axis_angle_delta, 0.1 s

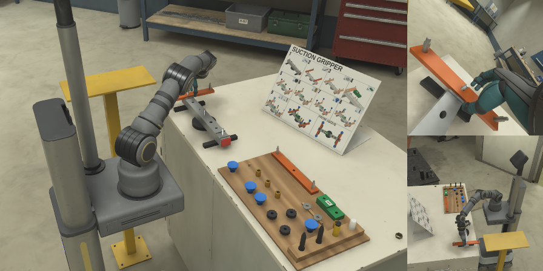R 448 449 968, -2 -1 -100, 0 100 -1, 39, tips 13 14 105, 20 66 105, 5 65 105. Base. Camera -215 -1050 1885, 35 74 -57, 90 -43 1

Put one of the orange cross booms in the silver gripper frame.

position: 1.7 -0.1 -0.6; rotation: 0.37 -0.66 -0.65 1.0; gripper: 4.0; thumb: 0.0 0.0 0.0; index: 0.0 0.0 0.0; middle: 0.0 0.0 0.0
base: 0.0 0.0 0.0
